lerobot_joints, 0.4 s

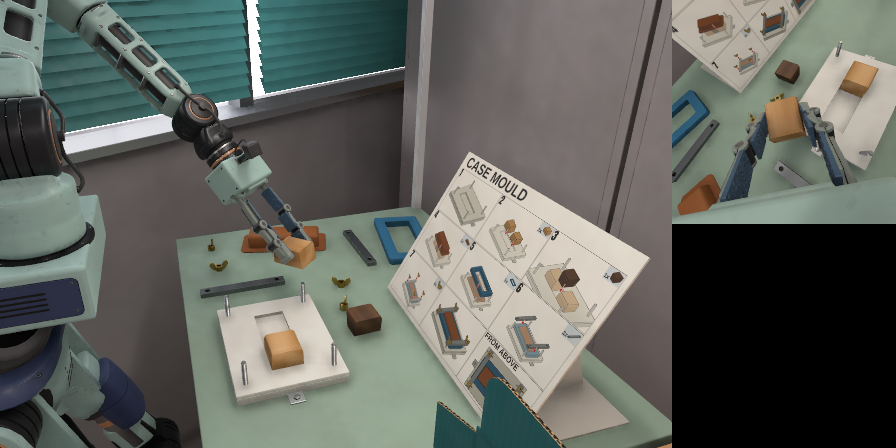R joints -94 53 -61 137 14 11 -103, 411 70 121, 48 -47 -74, -71 -70 -1, 49. Torso joints 394. Base. Camera 218 -787 568, 28 86 -42, 95 -31 -1
{"j1.pos": -93.8, "j2.pos": 53.5, "j3.pos": -61.3, "j4.pos": 137.4, "j5.pos": 14.3, "j6.pos": 10.8, "j7.pos": -102.6, "grip.pos": 35, "t1.pos": 393.5, "forward.pos": 0.0, "left.pos": 0.0, "turn_left.pos": 0.0}

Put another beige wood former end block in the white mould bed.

{"j1.pos": -92.8, "j2.pos": 57.9, "j3.pos": -62.7, "j4.pos": 134.8, "j5.pos": 20.8, "j6.pos": 23.2, "j7.pos": -95.7, "grip.pos": 29, "t1.pos": 393.8, "forward.pos": -0.1, "left.pos": -0.1, "turn_left.pos": 0.0}
